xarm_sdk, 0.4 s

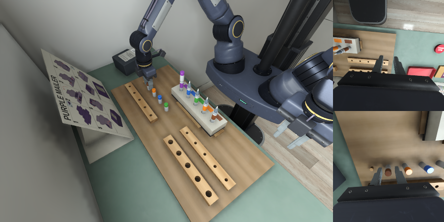R 483 -282 51, 0 0 -100, 6 100 0, 36. L 389 273 218, 0 0 -100, 6 100 0, 30. Camera 742 252 611, -33 -50 -80, -80 59 -4
right.set_servo_cartesian([483.4, -282.0, 50.9, 180.0, -0.2, 176.5])
right.set_gripper_position(279)
left.set_servo_cartesian([388.6, 273.1, 218.3, -180.0, 0.1, 176.5])
left.set_gripper_position(230)

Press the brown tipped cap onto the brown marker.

right.set_servo_cartesian([483.9, -282.8, 43.8, 180.0, -0.1, 176.5])
right.set_gripper_position(1)
